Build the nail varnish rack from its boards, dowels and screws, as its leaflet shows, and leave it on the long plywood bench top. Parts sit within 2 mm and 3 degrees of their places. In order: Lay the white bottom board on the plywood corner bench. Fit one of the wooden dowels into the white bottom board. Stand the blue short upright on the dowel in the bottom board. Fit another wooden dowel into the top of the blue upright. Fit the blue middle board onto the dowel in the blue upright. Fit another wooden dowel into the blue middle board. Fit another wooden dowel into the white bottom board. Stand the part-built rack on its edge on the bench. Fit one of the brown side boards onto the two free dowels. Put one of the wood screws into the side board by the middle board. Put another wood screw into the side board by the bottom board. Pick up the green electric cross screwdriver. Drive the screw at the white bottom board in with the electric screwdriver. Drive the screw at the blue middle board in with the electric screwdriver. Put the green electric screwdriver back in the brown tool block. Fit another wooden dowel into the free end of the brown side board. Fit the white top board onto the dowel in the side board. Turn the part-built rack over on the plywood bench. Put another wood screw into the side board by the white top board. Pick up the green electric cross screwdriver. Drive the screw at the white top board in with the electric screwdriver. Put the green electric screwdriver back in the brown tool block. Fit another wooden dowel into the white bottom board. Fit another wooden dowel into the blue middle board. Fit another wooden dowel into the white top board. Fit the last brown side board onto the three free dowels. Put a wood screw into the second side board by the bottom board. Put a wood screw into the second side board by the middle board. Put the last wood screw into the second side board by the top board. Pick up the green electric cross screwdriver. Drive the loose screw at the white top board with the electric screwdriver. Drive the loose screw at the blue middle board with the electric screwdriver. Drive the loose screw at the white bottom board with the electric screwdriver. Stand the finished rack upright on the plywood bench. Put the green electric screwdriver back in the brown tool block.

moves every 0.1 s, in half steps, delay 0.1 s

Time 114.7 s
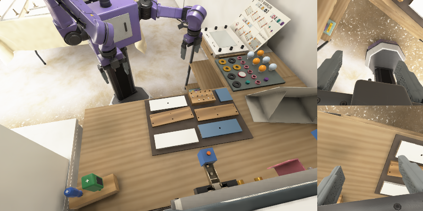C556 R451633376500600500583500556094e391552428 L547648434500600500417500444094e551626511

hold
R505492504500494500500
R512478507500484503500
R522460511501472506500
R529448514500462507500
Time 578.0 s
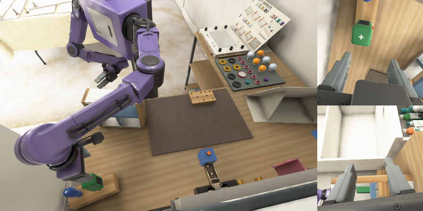C556 R409669397443504418489599512050e361658468 L441633274500600500466500594066e494590338

hold
hold
hold
hold
hold
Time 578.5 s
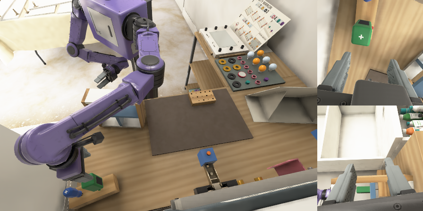C556 R409669397443504418489599512050e361658468 L441633274500600500466500594066e494590338

done
